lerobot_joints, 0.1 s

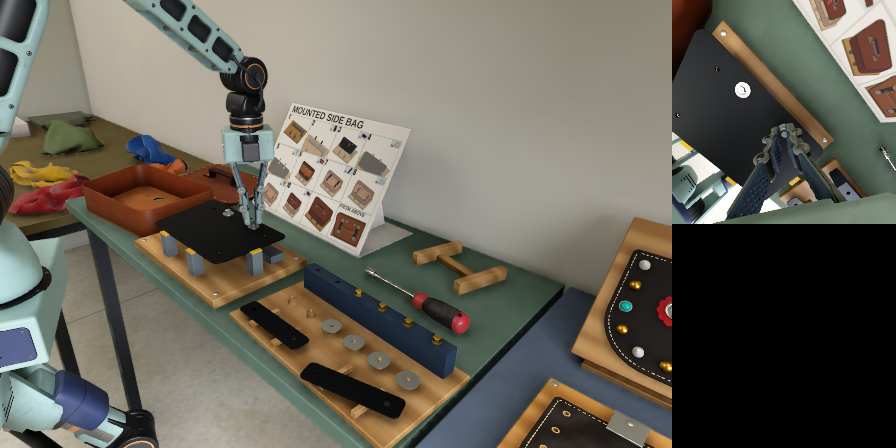R joints -2 21 19 109 -8 52 -59, 457 140 102, 0 1 -100, 99 -11 0, 10. Torso joints 320. Base. Camera 276 -727 477, 36 84 -41, 92 -39 2
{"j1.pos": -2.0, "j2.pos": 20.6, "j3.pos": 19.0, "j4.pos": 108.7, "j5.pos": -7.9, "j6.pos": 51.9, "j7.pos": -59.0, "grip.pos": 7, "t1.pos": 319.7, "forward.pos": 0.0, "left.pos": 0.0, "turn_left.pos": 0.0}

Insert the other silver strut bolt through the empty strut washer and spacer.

{"j1.pos": -6.5, "j2.pos": 19.9, "j3.pos": 13.5, "j4.pos": 108.9, "j5.pos": -5.6, "j6.pos": 51.6, "j7.pos": -33.4, "grip.pos": 6, "t1.pos": 319.7, "forward.pos": 0.0, "left.pos": -0.2, "turn_left.pos": 0.0}
